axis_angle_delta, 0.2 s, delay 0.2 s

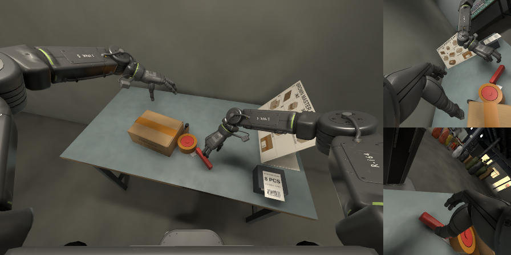R 465 -97 127, -1 4 -100, -49 87 4, 50, tips 13 8 104, 19 70 105, 5 70 105, -8 34 55, -18 33 50. L 618 116 336, 4 -20 -98, -21 96 -21, 81, tips 13 10 103, 17 -89 104, 3 -90 106, -11 -90 102, -23 -88 85. Base. Head 0 50. Camera 133 0 706, 64 0 -77, 0 -100 0

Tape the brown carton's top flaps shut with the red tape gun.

right position: 1.8 3.3 -0.7; rotation: -0.70 -0.12 0.70 3.6; gripper: 5.0; thumb: 0.0 -0.1 0.0; index: 0.0 0.0 0.0; middle: 0.0 0.0 0.0; ring: 0.0 0.0 0.0; little: 0.0 0.0 0.0
left position: 0.0 0.1 0.0; index: 0.0 0.1 0.0; middle: 0.0 0.0 0.0; ring: 0.0 -0.1 0.0; little: 0.0 0.0 0.0
base: 0.0 0.0 0.0
